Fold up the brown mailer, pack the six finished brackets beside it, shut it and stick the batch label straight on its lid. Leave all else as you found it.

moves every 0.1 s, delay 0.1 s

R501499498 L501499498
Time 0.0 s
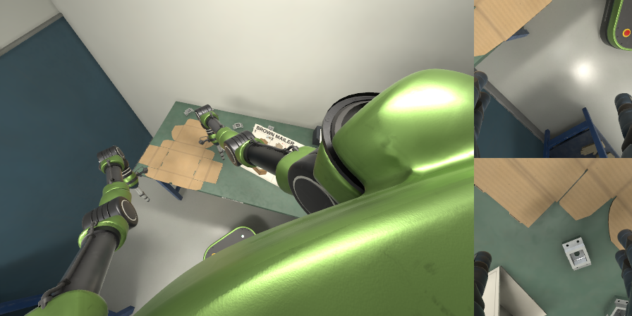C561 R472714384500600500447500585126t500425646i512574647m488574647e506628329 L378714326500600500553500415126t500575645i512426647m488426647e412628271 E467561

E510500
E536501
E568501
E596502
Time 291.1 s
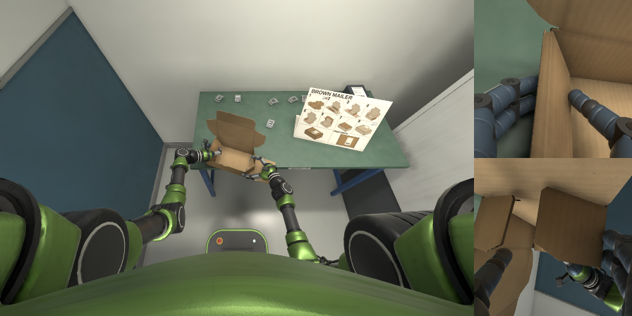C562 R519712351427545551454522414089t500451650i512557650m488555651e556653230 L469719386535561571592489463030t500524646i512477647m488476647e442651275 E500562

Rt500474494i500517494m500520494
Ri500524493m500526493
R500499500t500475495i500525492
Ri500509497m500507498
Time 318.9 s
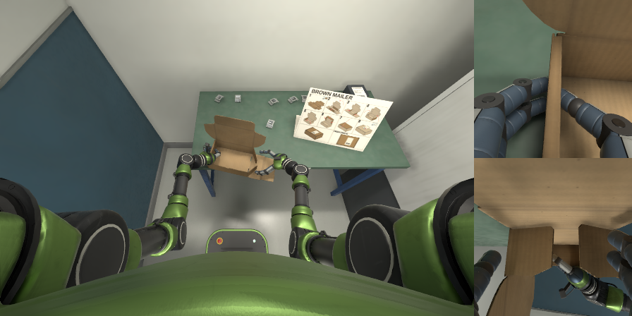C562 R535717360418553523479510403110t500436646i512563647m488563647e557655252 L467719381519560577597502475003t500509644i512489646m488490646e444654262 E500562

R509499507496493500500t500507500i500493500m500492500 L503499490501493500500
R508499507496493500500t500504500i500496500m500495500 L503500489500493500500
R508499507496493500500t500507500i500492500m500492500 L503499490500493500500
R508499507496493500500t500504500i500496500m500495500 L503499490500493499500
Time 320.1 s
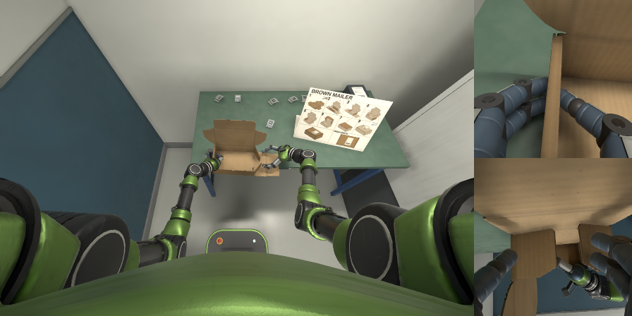C562 R541717365415553501499500400076t500454646i512546647m488546647e564650273 L469719373503560580600502495003t500509644i512489646m488489646e445655249 E500562

hold
hold
R499499499 L500499499500498500500
R499499500 L499499500501497500500
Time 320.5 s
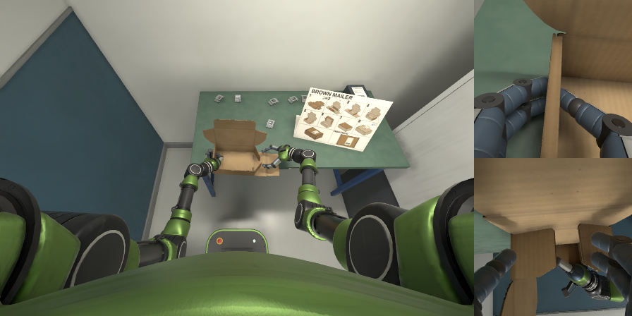C562 R541717365415553501499500400078t500452646i512547647m488547647e564650273 L469719373503561579600502495003t500509644i512489646m488489646e445655249 E500562

L499499500501496500500
L499499500501495500500t500480489i500518491m500518491
Lt500493497i500506498m500506498
Lt500501500i500499500m500499500
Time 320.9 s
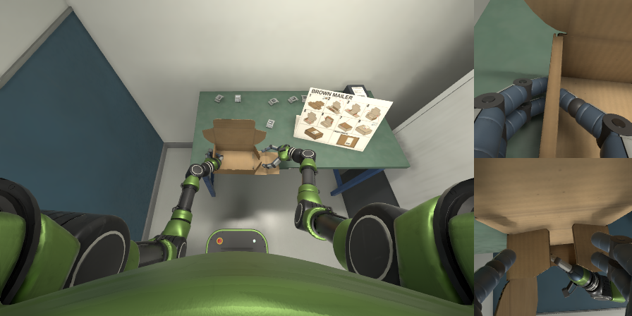C562 R541717366415553501499500400079t500452646i512547647m488548647e564650273 L469719374499560580600502499003t500510644i512489646m488489646e445655248 E500562

Lt500502500i500498500m500498500
Lt500503500i500497500m500497500
Lt500504500i500496500m500496500
Lt500514500i500488500m500488500
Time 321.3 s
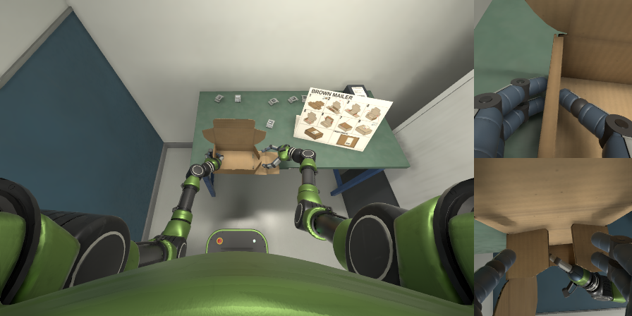C562 R541717366415553501499500400079t500452646i512547647m488548647e564650273 L469719374499560580600502500010t500513645i512486646m488486646e445655248 E500562

Lt500514501i500488500
Li500491500m500491500
hold
Lt500501500
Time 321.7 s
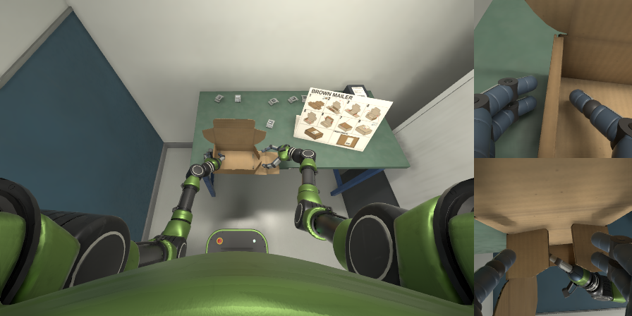C562 R541717366415553501499500400079t500452646i512547647m488548647e564650273 L469719374499560580600502500034t500527645i512475647m488475646e445655248 E500562

hold
L500497500499500499500t500502500i500498500m500498500
L500487499496500499500
L500475498492500500500t500503500i500497500m500497500
R499499499500499500500 L500467497489500500500
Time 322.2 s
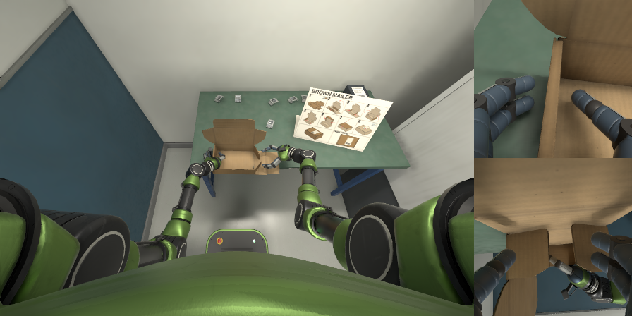C562 R541717366415553501499500400079t500452646i512547647m488548647e564650273 L469717374499562578600501500039t500529645i512473647m488473646e445655248 E500562

L500465496488500501500t500504500i500496500m500496500
L503469496487500500500
L507474495486500500500t500504500i500496500m500496500
L512481494485500500500t500504500i500496500m500496500
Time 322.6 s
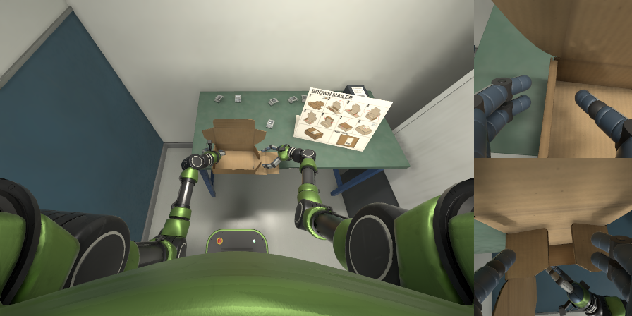C562 R541717366415553500500500400079t500452646i512547647m488548647e564650274 L470706372499573568600502500046t500532645i512469647m488469646e445655248 E500562

L515486493485500501500t500504500i500496500m500496500
L517488493485500501500t500504500i500495500m500496500
L517490493485500501500t500504500m500496500
L518493494486500500500t500504500i500495500m500495500
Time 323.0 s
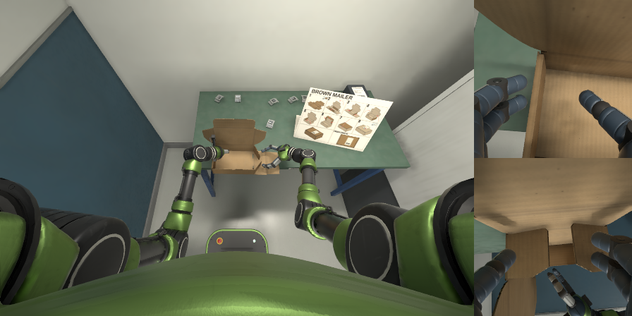C562 R541717366415553500500500400079t500452646i512547647m488548647e564650274 L475702370498584555600503500055t500537645i512465647m488465646e445655253 E500562

L518498494487500500500t500504500
R500499499 L519503495489500500500t500505500i500495500m500495500
L518508495490500500500
L519510496491500500500t500505500i500495500m500495500
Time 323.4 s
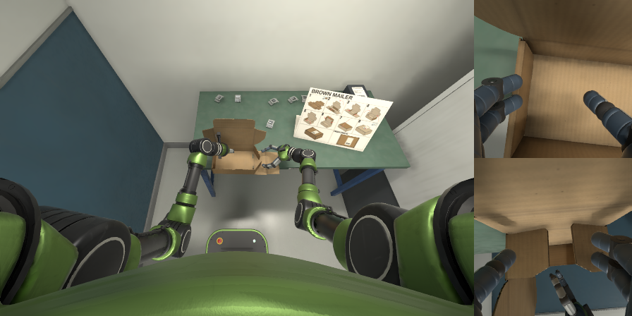C562 R541717365415553500500500400079t500452646i512547647m488548647e564650273 L481701368497591542600503499065t500542645i512460647m488460646e447654259 E500562

L518512496491500500500m500496500
L515517497493500500500t500504500i500496500m500496500
L510526497495500500500t500502500
L506535498
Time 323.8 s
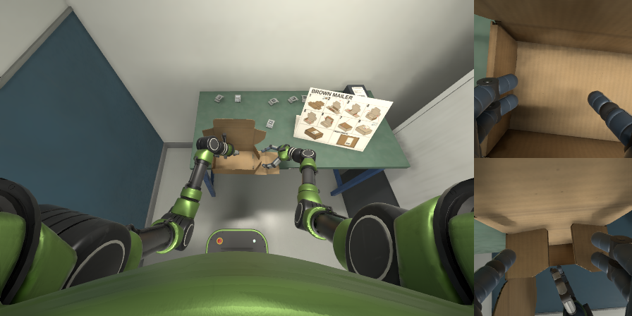C562 R541717365415553500500500400079t500452646i512547647m488548647e564650273 L487707367497595532600504499073t500546645i512456647m488456646e449653264 E500562

L502540498
L500536498
R498499499 L499527498
R493499499 L499519499
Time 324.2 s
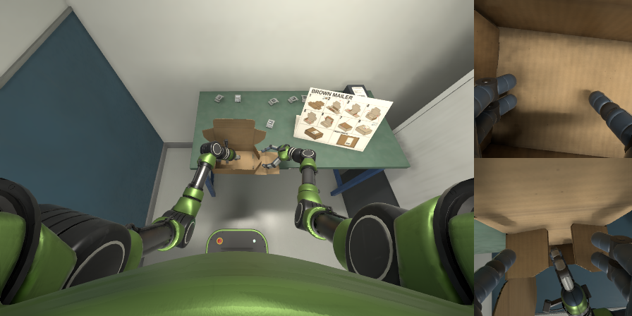C562 R541717365415553500500500400079t500452646i512547647m488548647e564650273 L488719366497595531600504499075t500546645i512455647m488455646e450653266 E500562

R486499499 L500515500
R481499499 L500510499
R478500499
R477500501 Lm500501501
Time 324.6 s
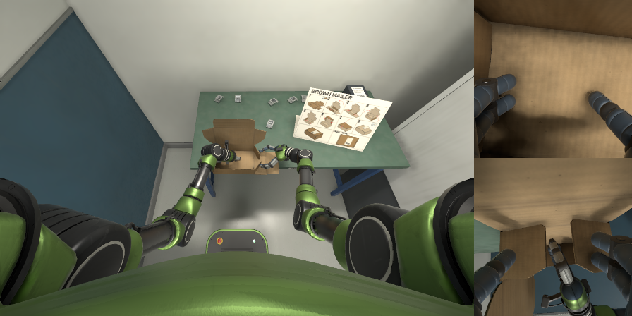C562 R537717366415553500500500400079t500452646i512547647m488548647e563651274 L488722367497595532600504499074t500546645i512455647m488453646e450653268 E500562

R477501501 L498509499t500502501
R477500500 Lm500502502
R477500499t500499500 Lt500503501
R477500499
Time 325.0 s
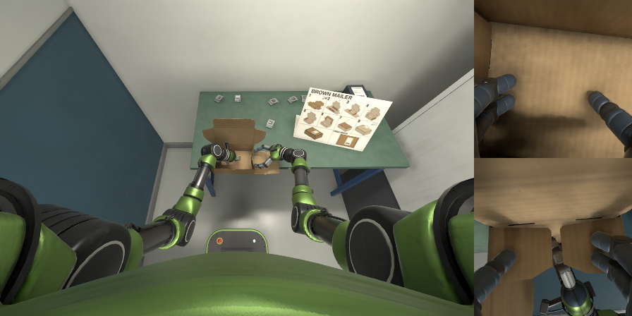C562 R529717366415553500500500400079t500452646i512547647m488548647e560651273 L488722367497595531600503499074t500545645i512455647m488453646e450652268 E500562

R478500501t500499499 Lm500502502
R480500501
R482500501 Lt500503500m500502502
R484500501
